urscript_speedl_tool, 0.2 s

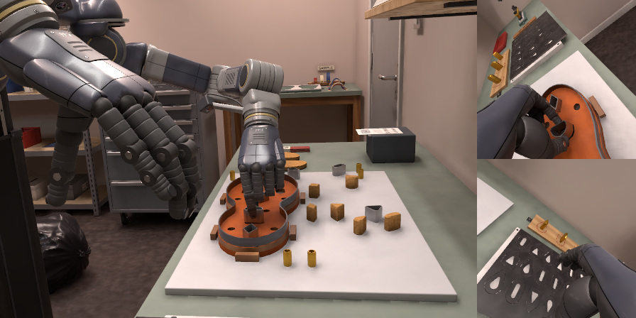R -105 117 365, 0 100 0, 98 0 -20, 96, tips 15 -12 123, 21 106 124, 4 106 125, -13 107 122, -28 104 102. L 10 274 745, -1 100 -1, 10 1 100, 9, tips 15 -29 124, 16 -62 126, 7 -44 66, -10 -42 59, -22 -41 53. Base. Camera 331, -1 24 97, 100 6 0

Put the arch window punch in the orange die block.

speedl(in_tool([0.000, 0.000, 0.000, 0.00, 0.00, 0.00]), a=5) # right
rq_move(0) # right
set_thumb([0.000, 0.000, 0.000]) # right
set_index([0.000, 0.000, 0.000]) # right
set_middle([0.000, 0.000, 0.000]) # right
set_ring([0.000, 0.000, 0.000]) # right
set_little([0.000, 0.000, 0.000]) # right
speedl(in_tool([0.000, 0.001, 0.019, 0.00, 0.00, 0.00]), a=5) # left
rq_move(255) # left
set_thumb([0.000, 0.000, 0.000]) # left
set_index([0.000, 0.000, 0.000]) # left
set_middle([0.000, 0.000, 0.000]) # left
set_ring([0.000, 0.000, 0.000]) # left
set_little([0.000, 0.000, 0.000]) # left
set_base([0.000, 0.000, 0.00])
